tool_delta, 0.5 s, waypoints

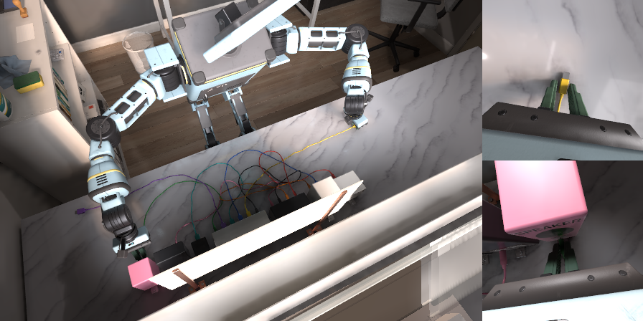R -349 1029 189, 20 87 -44, -91 -1 -42, 8. L 536 1054 801, 39 90 18, 42 0 -91, 23. Base. Camera 1069, 0 87 50, 100 0 0

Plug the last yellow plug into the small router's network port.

R504500498500482500492 L500501501500500500501 B500500500
